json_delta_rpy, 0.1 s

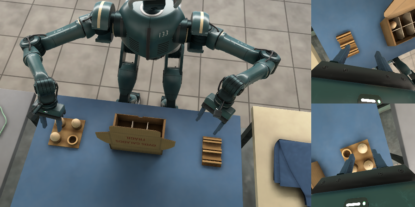R 535 -343 93, 34 -4 -94, -13 -99 0, 53. L 479 272 160, 33 -25 -91, -58 -82 1, 75. Base. Camera 959 85 1189, -47 -2 -88, -11 99 4

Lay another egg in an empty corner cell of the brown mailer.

{}
